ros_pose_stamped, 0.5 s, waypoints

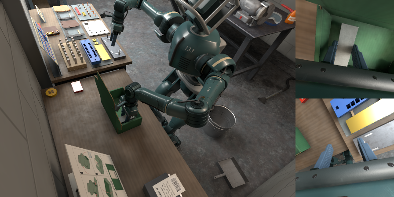R 367 -333 975, 28 8 -96, -26 -95 -15, 60. L 480 116 824, 16 0 -99, 2 -100 0, 35. Base. Camera 727 595 1647, -39 -51 -77, -87 48 13
right_pose: {position: {x: 0.3673, y: -0.3333, z: 0.9751}, orientation: {x: -0.979, y: 0.139, z: -0.136, w: 0.059}}
right_gripper: {position: 0.0602}
left_pose: {position: {x: 0.4800, y: 0.1161, z: 0.8241}, orientation: {x: -0.997, y: -0.008, z: -0.082, w: 0.002}}
left_gripper: {position: 0.0349}
base: {forward: 0.0000, left: 0.0000, turn_left: 0.000}

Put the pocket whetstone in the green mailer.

right_pose: {position: {x: 0.3671, y: -0.3334, z: 0.9751}, orientation: {x: -0.979, y: 0.139, z: -0.136, w: 0.059}}
left_pose: {position: {x: 0.4810, y: 0.1169, z: 0.7990}, orientation: {x: -0.996, y: -0.008, z: -0.083, w: 0.001}}
left_gripper: {position: 0.0309}
base: {forward: 0.0000, left: -0.0002, turn_left: -0.001}
